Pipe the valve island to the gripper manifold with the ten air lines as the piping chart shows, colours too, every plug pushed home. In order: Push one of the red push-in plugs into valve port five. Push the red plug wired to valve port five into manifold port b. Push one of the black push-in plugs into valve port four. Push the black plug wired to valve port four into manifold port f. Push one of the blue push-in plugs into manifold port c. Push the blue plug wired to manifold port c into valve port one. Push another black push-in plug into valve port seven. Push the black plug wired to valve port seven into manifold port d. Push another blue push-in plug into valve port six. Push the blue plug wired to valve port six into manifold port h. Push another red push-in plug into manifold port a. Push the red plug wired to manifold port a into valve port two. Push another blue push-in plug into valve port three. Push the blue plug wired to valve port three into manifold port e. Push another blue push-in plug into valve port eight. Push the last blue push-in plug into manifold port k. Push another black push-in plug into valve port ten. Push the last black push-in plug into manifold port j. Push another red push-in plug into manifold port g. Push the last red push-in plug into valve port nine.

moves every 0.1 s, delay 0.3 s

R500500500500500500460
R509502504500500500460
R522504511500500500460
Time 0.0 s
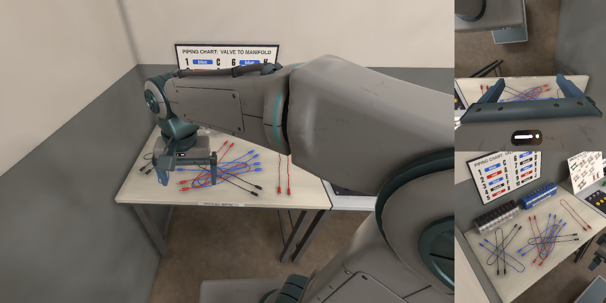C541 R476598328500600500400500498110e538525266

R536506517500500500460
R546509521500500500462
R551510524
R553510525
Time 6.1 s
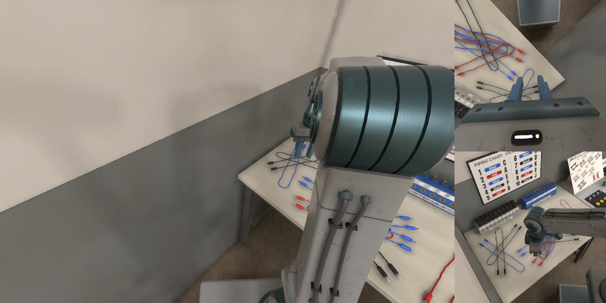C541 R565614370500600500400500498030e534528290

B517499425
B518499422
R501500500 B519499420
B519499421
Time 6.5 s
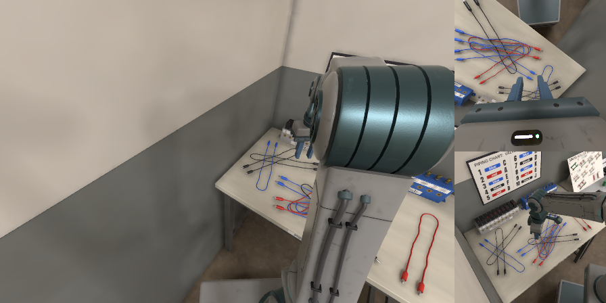C541 R565614370500600500400500498030e534528290

B518499422
B517499426
B516499431
B515499438
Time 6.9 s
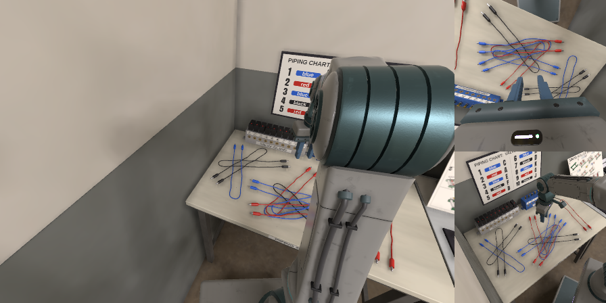C541 R565614369500600500400500498030e534528290

B513499447
R499500500 B510499457
B508499467
B506500478
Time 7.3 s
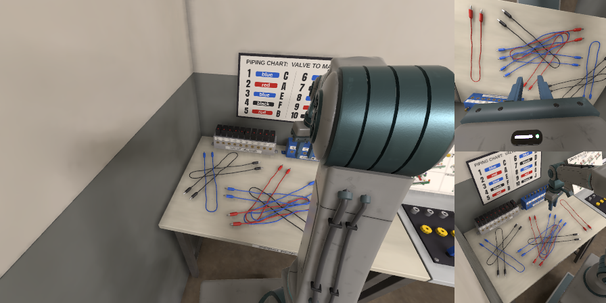C541 R565614369500600500400500498030e534528290

B503500489
R499500500
hold
hold
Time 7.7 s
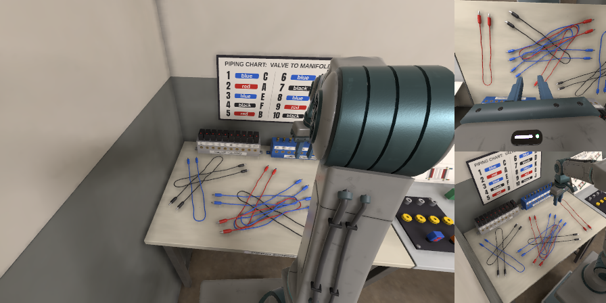C541 R565614369500600500400500498030e535528290

R500500500
hold
hold
hold
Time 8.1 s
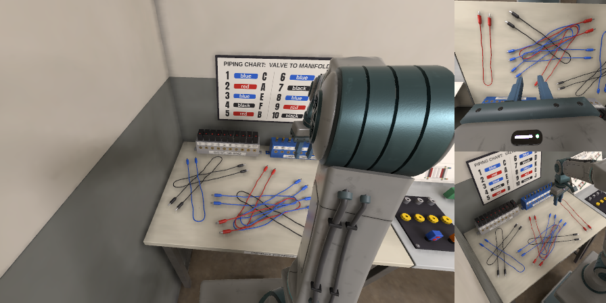C541 R565614370500600500400500498030e535528291

R497511510501503500500
R493523520502506500500
R489532530503510500500
R488537535504513500500
R487540537505516499500
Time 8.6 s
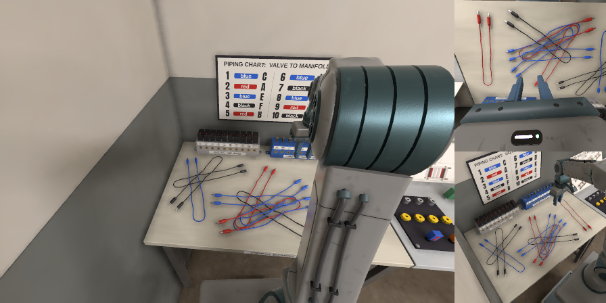C541 R564616371500600501400500499030e534529293

R487542538506517499500
R487542539507518499500
R487542539507518498500
R487540537506516498500
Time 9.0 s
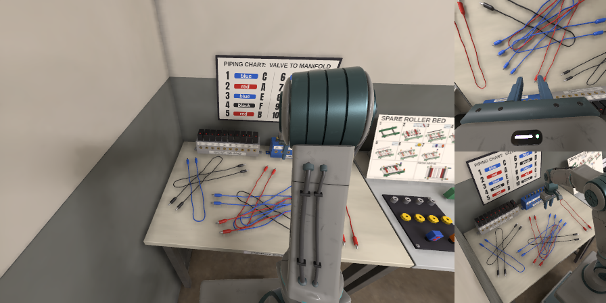C541 R559632385501600506402500518030e530535308

R488537534505514498500
R491532530504512498500
R492528526503509498500
R493522521502506499500
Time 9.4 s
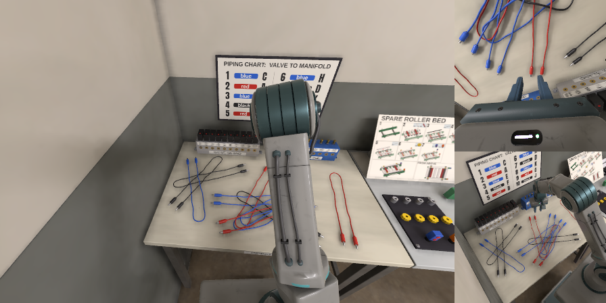C541 R554650402506599513410500543030e523546323

R494517516e492518514
R497509508501501500500
R499503502
R500500500
